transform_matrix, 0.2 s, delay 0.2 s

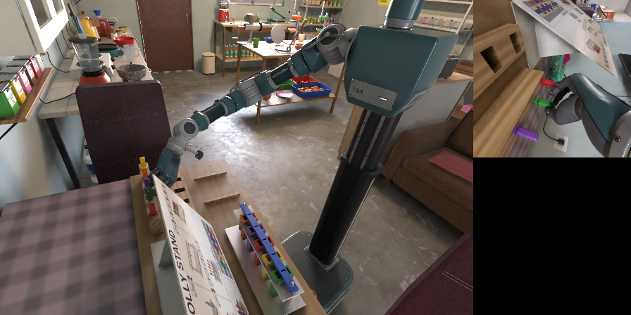R 690 -285 128, 78 -19 -60, 24 97 0, 8, tips 15 36 124, 21 60 123, 4 60 123, -10 40 66, -21 39 59. Camera 851 315 673, -52 -62 -58, -79 61 6
matrix: -0.584 0.240 0.776 0.690 0.148 0.971 -0.189 -0.285 -0.798 0.004 -0.602 0.128; gripper: 0.008; thumb: 0.015 0.036 0.124; index: 0.021 0.060 0.123; middle: 0.004 0.060 0.123; ring: -0.010 0.040 0.066; little: -0.021 0.039 0.059

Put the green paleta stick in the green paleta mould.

matrix: -0.584 0.239 0.776 0.681 0.148 0.971 -0.188 -0.284 -0.798 0.005 -0.602 0.220; gripper: 0.000; thumb: 0.015 0.043 0.122; index: 0.021 0.057 0.123; middle: 0.004 0.056 0.122; ring: -0.010 0.040 0.067
